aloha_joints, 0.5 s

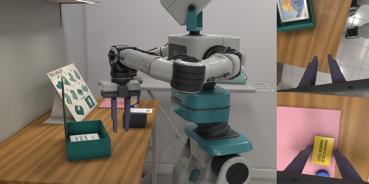R joints 92 114 -109 81 92 -73 83, 175 -704 22, 0 0 -100, -90 43 0, 71. L joints 90 46 -83 113 92 -96 -21, 414 179 153, 1 -1 -100, -100 -2 -1, 30. Torso joints 352. Base. Camera 611 1243 519, -23 -95 -21, -97 24 0
[1.568, 0.797, -1.451, 1.978, 1.612, -1.672, -0.363, 0.23, 1.606, 1.983, -1.897, 1.419, 1.599, -1.278, 1.451, 0.55, 0.352, 0.000, 0.000, 0.000]

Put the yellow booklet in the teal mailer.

[1.568, 0.796, -1.451, 1.978, 1.612, -1.672, -0.363, 0.23, 1.606, 1.983, -1.898, 1.419, 1.599, -1.278, 1.451, 0.48, 0.352, 0.000, 0.000, 0.000]
